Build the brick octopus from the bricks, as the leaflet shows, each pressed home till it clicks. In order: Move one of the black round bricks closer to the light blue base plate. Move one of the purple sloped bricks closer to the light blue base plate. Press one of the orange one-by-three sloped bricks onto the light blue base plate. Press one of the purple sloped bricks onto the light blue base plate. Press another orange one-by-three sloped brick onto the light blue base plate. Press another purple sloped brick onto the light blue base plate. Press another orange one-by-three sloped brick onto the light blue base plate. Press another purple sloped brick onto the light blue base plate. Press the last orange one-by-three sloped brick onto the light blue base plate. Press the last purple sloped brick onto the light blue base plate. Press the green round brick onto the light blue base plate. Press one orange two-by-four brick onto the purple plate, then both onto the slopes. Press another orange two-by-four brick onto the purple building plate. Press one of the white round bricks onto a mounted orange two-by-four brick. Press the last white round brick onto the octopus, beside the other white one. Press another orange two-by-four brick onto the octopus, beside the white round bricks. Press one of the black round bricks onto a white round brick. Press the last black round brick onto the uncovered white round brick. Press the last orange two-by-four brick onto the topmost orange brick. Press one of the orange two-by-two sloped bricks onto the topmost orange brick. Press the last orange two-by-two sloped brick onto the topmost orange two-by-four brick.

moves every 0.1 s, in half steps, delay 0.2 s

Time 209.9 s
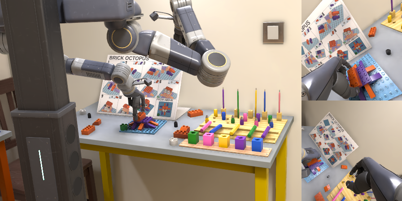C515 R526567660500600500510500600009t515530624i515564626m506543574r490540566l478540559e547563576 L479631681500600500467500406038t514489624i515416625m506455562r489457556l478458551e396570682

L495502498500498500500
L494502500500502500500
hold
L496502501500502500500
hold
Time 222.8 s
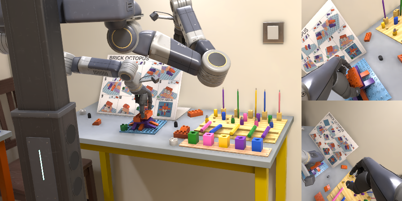C515 R526567660500600500510500600009t515530624i515564626m506543574r490540566l478540559e547563576 L487629678500600500465500406039t515490624i515417625m506455563r489457556l478458551e403570679

L496506500
hold
L496500501500498500500
hold
L500500500500502500500
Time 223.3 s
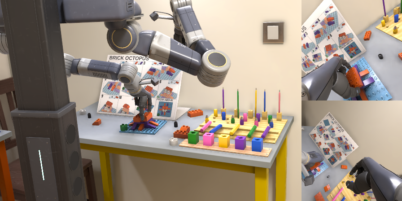C515 R526567660500600500510500600009t515530624i515564626m506543574r490540566l478540559e547563576 L486630678500600500465500406039t515490624i515417625m506455563r489457556l478458551e402571679

L499500498
L499500496500504500500
L496502495500502500500
L494502496500496500500
Le503496501
